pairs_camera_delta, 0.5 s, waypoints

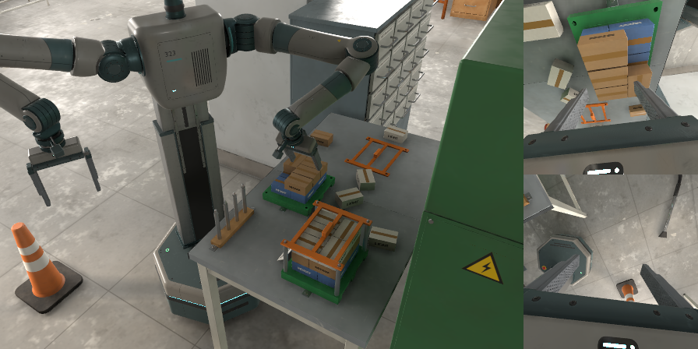R -546 55 1263, 5 79 61, -90 30 -32, 128. L 156 -44 1557, 30 44 85, -84 -30 46, 95. Base. Camera 1070, -4 -79 -61

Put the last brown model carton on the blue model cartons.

R: position x=+1 y=-1 z=+0 rotation rx=-0.1 ry=+0.0 rz=+0.1 | L: position x=+67 y=-79 z=+123 rotation rx=-10.3 ry=-4.6 rz=+5.0 | base forward=+0 left=+0 turn_left=+0.0
